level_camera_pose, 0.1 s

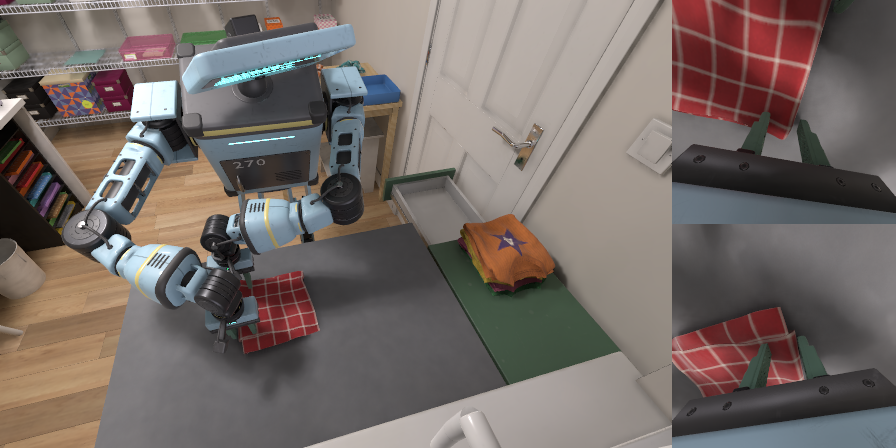R -234 763 345, 3 100 5, -97 4 -26, 39. L -270 763 479, 5 100 -6, -97 3 -26, 39. Base. Camera 1553, 0 73 69, 100 0 0
R442691336503600505403504474039 L432691370505600494403503474039 B500500500

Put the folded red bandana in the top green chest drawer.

R441694336505600504403505475039 L433694370506600494403505475039
